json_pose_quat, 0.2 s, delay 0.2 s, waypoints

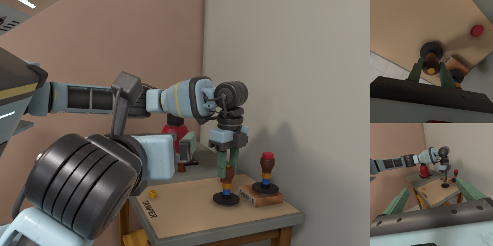R 481 -101 279, 14 99 -9, 99 -13 10, 110. L 636 282 90, 1 0 -100, 69 72 0, 37. Base. Camera 546 -572 416, -3 97 -22, 100 4 2
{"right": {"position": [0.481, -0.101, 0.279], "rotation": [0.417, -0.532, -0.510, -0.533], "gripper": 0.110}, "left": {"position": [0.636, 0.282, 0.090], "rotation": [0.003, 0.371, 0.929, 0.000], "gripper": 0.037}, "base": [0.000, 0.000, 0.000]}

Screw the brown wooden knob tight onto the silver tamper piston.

{"left": {"position": [0.636, 0.282, 0.081], "rotation": [0.003, 0.719, 0.695, -0.001], "gripper": 0.025}}
